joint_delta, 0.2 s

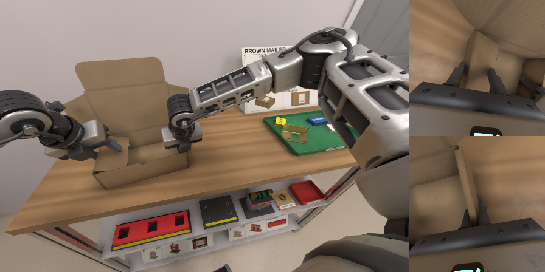R joints 105 28 -116 107 -105 65 86, 483 -99 870, 37 -2 -93, -6 -100 0, 9. L joints 87 44 -86 109 -108 71 67, 499 117 924, 40 -22 -89, -6 -97 22, 53. Torso joints 351. Base. Head -22 40. Camera 117 -32 1234, 71 -29 -64, -38 -93 0

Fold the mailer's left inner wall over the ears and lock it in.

R491498488503460489526498 L507449460482452559516494 T499 B500500500 E500500
